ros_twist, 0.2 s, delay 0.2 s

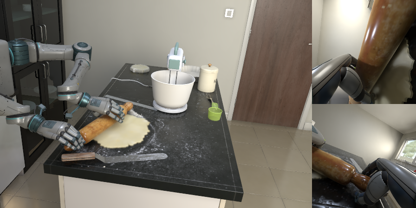R 553 23 34, 45 36 -82, 87 3 49, 55, tips 15 13 122, 21 82 123, 4 83 123, -12 83 119, -27 85 106. L 553 261 30, 20 60 -77, -96 -3 -28, 78, tips 15 -1 122, 21 -94 122, 4 -94 123, -12 -94 120, -28 -94 102. Camera 1179 -668 616, -38 83 -41, 89 44 8

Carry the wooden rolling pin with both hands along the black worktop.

right_twist: {linear: {x: 0.000, y: 0.000, z: 0.000}, angular: {x: 0.00, y: 0.00, z: 0.00}}
right_gripper: {position: 0.033}
right_thumb: {thumb_x: -0.001, thumb_y: 0.059, thumb_z: 0.000}
right_index: {index_x: 0.000, index_y: -0.060, index_z: 0.000}
right_middle: {middle_x: 0.000, middle_y: -0.059, middle_z: 0.004}
right_ring: {ring_x: 0.000, ring_y: -0.057, ring_z: 0.000}
right_little: {little_x: 0.000, little_y: -0.053, little_z: 0.010}
left_twist: {linear: {x: 0.000, y: 0.000, z: 0.000}, angular: {x: 0.00, y: 0.00, z: 0.00}}
left_gripper: {position: 0.056}
left_thumb: {thumb_x: -0.001, thumb_y: -0.058, thumb_z: 0.000}
left_index: {index_x: 0.000, index_y: 0.059, index_z: 0.006}
left_middle: {middle_x: 0.000, middle_y: 0.056, middle_z: 0.000}
left_ring: {ring_x: 0.000, ring_y: 0.058, ring_z: -0.001}
left_little: {little_x: 0.003, little_y: 0.046, little_z: 0.017}
